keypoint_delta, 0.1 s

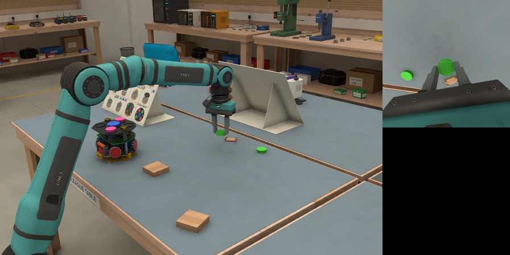R 97 589 1571, 1 100 0, -89 1 46, 38. Base. Camera 670, -1 34 94, 100 4 0

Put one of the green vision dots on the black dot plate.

R417476493464501519532500485 B500500500
